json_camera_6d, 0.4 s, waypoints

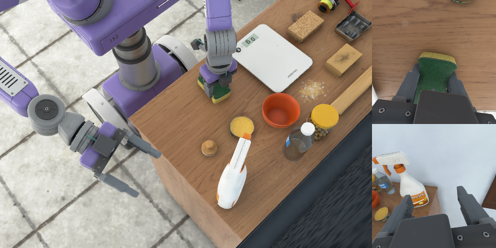R -87 100 710, 84 52 12, -46 82 -35, 82. L 94 -109 1041, 5 42 91, -85 49 -18, 49. Camera 925, -5 -42 -91
{"right": {"position": [-0.087, 0.100, 0.710], "rotation": [0.286, -0.238, -0.928, -0.457, 0.818, -0.350], "gripper": 0.082}, "left": {"position": [0.094, -0.109, 1.041], "rotation": [0.522, 0.763, -0.381, -0.851, 0.492, -0.182], "gripper": 0.049}}

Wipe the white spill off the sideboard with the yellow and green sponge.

{"right": {"position": [-0.087, 0.100, 0.710], "rotation": [0.286, -0.237, -0.929, -0.457, 0.818, -0.349], "gripper": 0.082}, "left": {"position": [0.127, -0.128, 1.051], "rotation": [0.523, 0.764, -0.378, -0.851, 0.495, -0.177], "gripper": 0.047}}
